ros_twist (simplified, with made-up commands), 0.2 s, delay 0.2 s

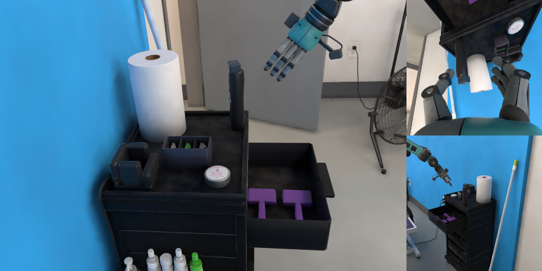R 515 243 1063, 46 36 -81, -47 87 12, 65, tips 0 -43 122, 19 37 123, 0 37 123, -19 37 123. Camera -27 872 1380, 69 -50 -52, -62 -78 -7

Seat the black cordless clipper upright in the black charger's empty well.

twist: {linear: {x: 0.103, y: -0.045, z: -0.044}, angular: {x: 0.23, y: -0.52, z: 0.43}}
gripper: {position: 0.064}
thumb: {thumb_x: 0.000, thumb_y: -0.013, thumb_z: -0.002}
index: {index_x: 0.000, index_y: 0.012, index_z: 0.000}
middle: {middle_x: 0.000, middle_y: 0.012, middle_z: 0.000}
ring: {ring_x: 0.000, ring_y: 0.012, ring_z: 0.000}
